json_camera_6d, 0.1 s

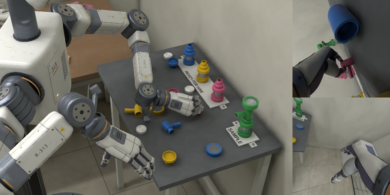R -49 172 1122, 1 75 66, 99 9 -11, 96, tips 15 -12 123, 21 106 124, 4 106 125, -13 107 122, -28 104 102. L 199 28 1699, 70 -13 70, -66 -48 57, 9, tips 15 -30 125, 15 -62 125, 6 -45 63, -10 -43 56, -22 -42 51. Base. Camera 1186, -1 -75 -66
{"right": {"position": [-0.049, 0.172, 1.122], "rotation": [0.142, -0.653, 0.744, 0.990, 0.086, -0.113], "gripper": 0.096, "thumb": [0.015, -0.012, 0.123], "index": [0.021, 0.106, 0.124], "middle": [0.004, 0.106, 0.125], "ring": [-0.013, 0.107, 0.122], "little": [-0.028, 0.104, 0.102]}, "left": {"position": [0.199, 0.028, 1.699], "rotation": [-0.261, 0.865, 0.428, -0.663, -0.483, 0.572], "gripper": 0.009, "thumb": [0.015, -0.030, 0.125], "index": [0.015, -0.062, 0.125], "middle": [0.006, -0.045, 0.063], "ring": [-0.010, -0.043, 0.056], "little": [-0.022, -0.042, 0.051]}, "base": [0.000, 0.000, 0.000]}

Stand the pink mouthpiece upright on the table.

{"right": {"position": [-0.049, 0.172, 1.122], "rotation": [0.141, -0.652, 0.745, 0.990, 0.086, -0.113], "gripper": 0.096, "thumb": [0.015, -0.012, 0.123], "index": [0.021, 0.106, 0.124], "middle": [0.004, 0.106, 0.125], "ring": [-0.013, 0.107, 0.122], "little": [-0.028, 0.104, 0.102]}, "left": {"position": [0.199, 0.027, 1.698], "rotation": [-0.261, 0.865, 0.427, -0.663, -0.483, 0.572], "gripper": 0.010, "thumb": [0.015, -0.028, 0.125], "index": [0.015, -0.064, 0.125], "middle": [0.006, -0.045, 0.063], "ring": [-0.010, -0.043, 0.056], "little": [-0.022, -0.042, 0.051]}, "base": [0.000, 0.000, 0.000]}
